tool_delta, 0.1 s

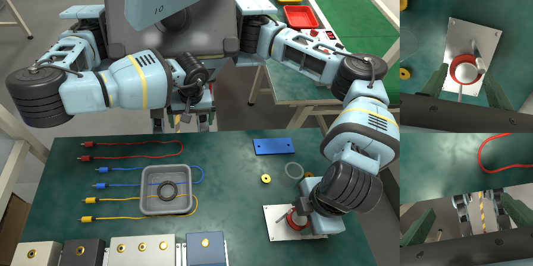R -13 597 436, 1 100 0, -99 1 -11, 110. L 264 587 144, -1 100 0, 6 0 -100, 59. Base. Camera 644, 2 83 55, 100 -2 0

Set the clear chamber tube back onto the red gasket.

L500500505
